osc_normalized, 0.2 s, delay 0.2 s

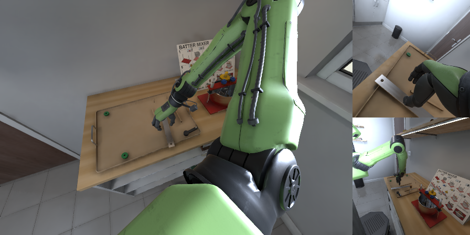R 383 -218 72, 0 0 -100, 35 94 0, 44, tips 15 18 124, 23 76 125, 6 77 125, -10 40 66. Base. Head -41 53. Camera 106 -48 559, 46 -40 -80, -65 -76 0

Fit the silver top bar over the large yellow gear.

[-0.005, -0.010, -0.028, -0.003, 0.007, -0.022, 0.08, 0.000, 0.000, 0.000, 0.000, 0.000, 0.000, 0.000, 0.000, 0.000, 0.000, 0.000, 0.000, 0.000, 0.000, 0.000, 0.000, 0.000]
